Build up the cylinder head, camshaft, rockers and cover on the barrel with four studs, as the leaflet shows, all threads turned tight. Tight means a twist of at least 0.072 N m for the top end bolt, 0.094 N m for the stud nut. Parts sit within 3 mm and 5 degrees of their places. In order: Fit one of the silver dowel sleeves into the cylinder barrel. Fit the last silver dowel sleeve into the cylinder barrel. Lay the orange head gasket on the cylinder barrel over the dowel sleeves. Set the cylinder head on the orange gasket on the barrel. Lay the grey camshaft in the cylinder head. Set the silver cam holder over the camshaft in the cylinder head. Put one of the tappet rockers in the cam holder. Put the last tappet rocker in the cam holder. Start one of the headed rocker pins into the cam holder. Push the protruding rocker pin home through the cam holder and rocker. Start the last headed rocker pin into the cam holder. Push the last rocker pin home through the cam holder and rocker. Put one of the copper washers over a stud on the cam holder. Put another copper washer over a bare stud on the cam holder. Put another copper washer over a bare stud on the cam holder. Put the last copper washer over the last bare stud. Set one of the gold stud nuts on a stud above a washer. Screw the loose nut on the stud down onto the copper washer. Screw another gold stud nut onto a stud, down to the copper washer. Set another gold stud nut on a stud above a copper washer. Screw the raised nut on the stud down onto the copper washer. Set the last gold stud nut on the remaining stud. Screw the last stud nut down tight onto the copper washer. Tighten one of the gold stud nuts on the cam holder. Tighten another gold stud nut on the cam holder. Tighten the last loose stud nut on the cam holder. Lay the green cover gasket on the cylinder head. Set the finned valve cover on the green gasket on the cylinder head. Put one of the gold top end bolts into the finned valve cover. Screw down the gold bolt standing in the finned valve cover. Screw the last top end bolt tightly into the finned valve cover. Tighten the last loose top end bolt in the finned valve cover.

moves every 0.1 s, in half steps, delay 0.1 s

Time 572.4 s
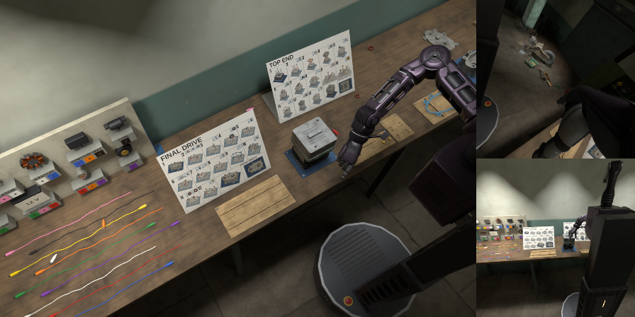C562 R587790396498600497450496414060t513490603i513587605m505537563r492534556l482533550e647719451

R592520579502536499500t500516501i500488500e608478523
R594522578501536497500t500512500e618496516
R588522576501534497500t500511500i500493499e640530509
R586522575501534497500t500513500i500489500e644542496
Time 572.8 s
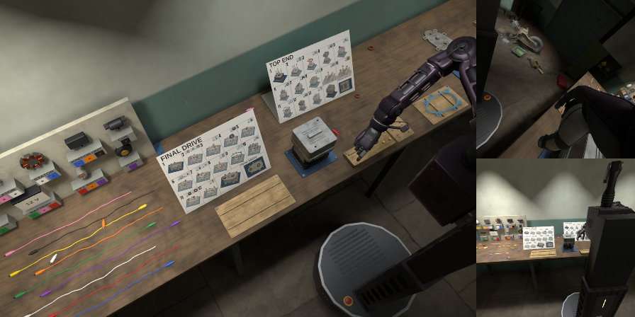C562 R607795413498600498428497430035t513507605i513573605m505537563r492534556l482533550e670717456

R586528575503538496500t500512500i500488500e637538482
R582534573503542496500t500509500i500488500
R571536565501544497500t500503499i500494499e607534463
R564538559501544497500t502523492i503476492m500500498r500500498l501500498e590536461
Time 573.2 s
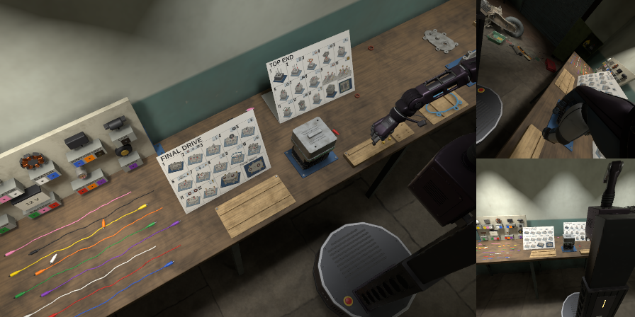C562 R625801430499600499411499454015t513520605i513559605m505537563r492534556l482533550e699725453

R556544552504544498500t500506499i501493499m500500499r500500499l501500500e569526464
R549546547502544499500t502524491i503478491m500500498r500500498l500500499
R543548541502544499500t499491503i498509504m500500501r500500501l500500501
R540548538502546499500t501509497i500491497m500500499r500500499l500500499
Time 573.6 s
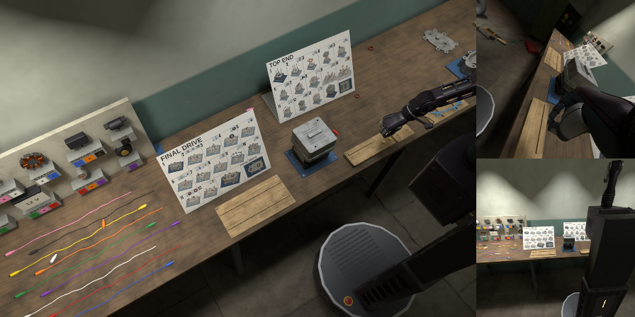C562 R637811441500600500401500486000t514536601i519543601m505537561r492534554l482533549e715731445

R535548534500546500500t499489504i494511504m500500501r500500501l500500501
R533548533500544500500i497508502m500500501r500500501
R530550532502544499500
R532550531502546499500
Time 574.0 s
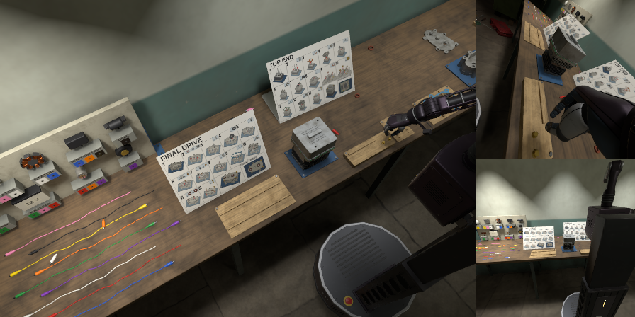C562 R646822449500600499402500520005t513527604i514552605m505537562r492534555l482533550e722738440

R532548531500546500500t500498500i499501500
R529546530500542500500
R516528519502526499500
hold
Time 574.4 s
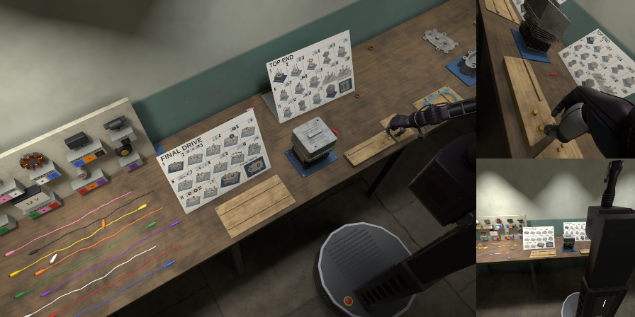C562 R652832456500600499413501549009t513524605i513554605m505537562r492534555l482533550e725747435

R497500499
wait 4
R497500499
hold
hold
hold
